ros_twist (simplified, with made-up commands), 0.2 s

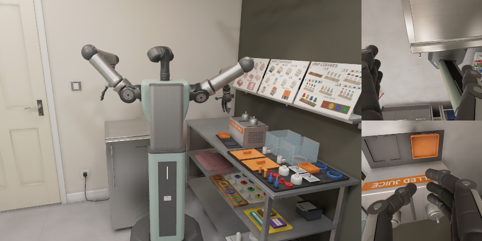R 331 -512 260, 15 -15 -98, 99 8 14, 15, tips 0 -17 145, 23 15 147, 0 15 147, -23 15 146. L 392 400 360, 0 0 -100, 0 -100 0, 126, tips 0 76 145, 23 -74 147, 0 -74 147, -23 -74 147. Base. Camera -1591 75 728, 96 -11 -27, -11 -99 1

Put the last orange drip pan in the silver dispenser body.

right_twist: {linear: {x: 0.005, y: 0.011, z: 0.002}, angular: {x: -0.01, y: 0.01, z: 0.00}}
right_gripper: {position: 0.015}
right_thumb: {thumb_x: 0.000, thumb_y: 0.000, thumb_z: 0.000}
right_index: {index_x: 0.000, index_y: 0.000, index_z: 0.000}
right_middle: {middle_x: 0.000, middle_y: 0.000, middle_z: 0.000}
right_ring: {ring_x: 0.000, ring_y: 0.000, ring_z: 0.000}
left_twist: {linear: {x: 0.006, y: 0.013, z: -0.007}, angular: {x: -0.01, y: 0.00, z: 0.00}}
left_gripper: {position: 0.126}
left_thumb: {thumb_x: 0.000, thumb_y: 0.000, thumb_z: 0.000}
left_index: {index_x: 0.000, index_y: 0.000, index_z: 0.000}
left_middle: {middle_x: 0.000, middle_y: 0.000, middle_z: 0.000}
left_ring: {ring_x: 0.000, ring_y: 0.000, ring_z: 0.000}
cmd_vel: {linear: {x: -0.024, y: -0.040}, angular: {z: -0.09}}
